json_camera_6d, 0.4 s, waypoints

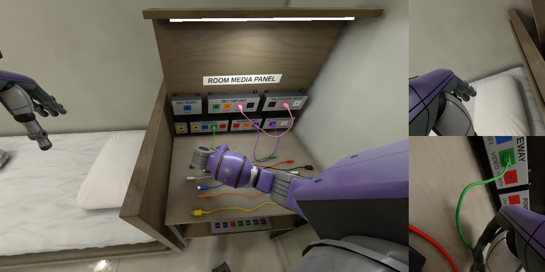R 122 122 674, 64 59 50, 17 -74 65, 0, tips 17 43 108, 19 53 109, 7 45 62, -10 43 55. L -321 -23 286, 0 70 72, 45 64 -62, 96, tips 15 12 123, 21 -106 124, 4 -106 125, -13 -107 122. Base. Head -27 46. Camera 1376, 0 -70 -72
{"right": {"position": [0.122, 0.122, 0.674], "rotation": [-0.749, 0.329, 0.576, 0.174, -0.741, 0.649], "gripper": 0.000, "thumb": [0.017, 0.043, 0.108], "index": [0.019, 0.053, 0.109], "middle": [0.007, 0.045, 0.062], "ring": [-0.010, 0.043, 0.055]}, "left": {"position": [-0.321, -0.023, 0.286], "rotation": [0.893, -0.324, 0.313, 0.450, 0.641, -0.622], "gripper": 0.096, "thumb": [0.015, 0.012, 0.123], "index": [0.021, -0.106, 0.124], "middle": [0.004, -0.106, 0.125], "ring": [-0.013, -0.107, 0.122]}, "base": [0.000, 0.000, 0.000], "head": [-0.467, 0.799]}

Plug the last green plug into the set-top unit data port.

{"right": {"position": [0.057, 0.115, 0.683], "rotation": [-0.750, 0.328, 0.575, 0.173, -0.741, 0.649], "gripper": 0.000, "thumb": [0.020, 0.059, 0.095], "index": [0.023, 0.037, 0.097], "middle": [0.007, 0.046, 0.062], "ring": [-0.010, 0.044, 0.055]}, "left": {"position": [-0.321, -0.023, 0.286], "rotation": [0.893, -0.324, 0.313, 0.450, 0.641, -0.622], "gripper": 0.096, "thumb": [0.015, 0.012, 0.123], "index": [0.021, -0.106, 0.124], "middle": [0.004, -0.106, 0.125], "ring": [-0.013, -0.107, 0.122]}, "base": [0.000, 0.000, 0.000], "head": [-0.467, 0.799]}
